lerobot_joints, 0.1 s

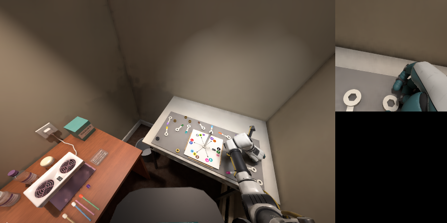R joints 10 24 68 -20 -83 136, 387 -563 797, 32 -27 -91, -64 -77 0, 21, tips 16 21 107, 17 72 107, 6 43 74, -10 40 66, -21 39 60. Torso joints 411. Base. Camera 75 -7 1516, 70 -1 -71, -2 -100 0
{"j1.pos": 9.8, "j2.pos": 24.1, "j3.pos": 68.1, "j4.pos": -19.8, "j5.pos": -83.3, "j6.pos": 136.0, "grip.pos": 22, "thumb_x.pos": 16.5, "thumb_y.pos": 21.5, "thumb_z.pos": 106.7, "index_x.pos": 16.6, "index_y.pos": 72.3, "index_z.pos": 107.5, "middle_x.pos": 6.4, "middle_y.pos": 43.3, "middle_z.pos": 74.1, "ring_x.pos": -9.9, "ring_y.pos": 40.3, "ring_z.pos": 65.9, "little_x.pos": -21.1, "little_y.pos": 39.0, "little_z.pos": 59.9, "t1.pos": 411.4, "forward.pos": 0.0, "left.pos": 0.0, "turn_left.pos": 0.0}

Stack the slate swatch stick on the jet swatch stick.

{"j1.pos": 10.6, "j2.pos": 23.1, "j3.pos": 65.4, "j4.pos": -21.3, "j5.pos": -81.8, "j6.pos": 137.3, "grip.pos": 15, "thumb_x.pos": 17.5, "thumb_y.pos": 26.5, "thumb_z.pos": 106.7, "index_x.pos": 17.6, "index_y.pos": 67.3, "index_z.pos": 107.5, "middle_x.pos": 6.4, "middle_y.pos": 43.5, "middle_z.pos": 73.8, "ring_x.pos": -9.9, "ring_y.pos": 40.4, "ring_z.pos": 65.9, "little_x.pos": -21.6, "little_y.pos": 38.7, "little_z.pos": 60.0, "t1.pos": 411.4, "forward.pos": 0.0, "left.pos": 0.0, "turn_left.pos": 0.0}
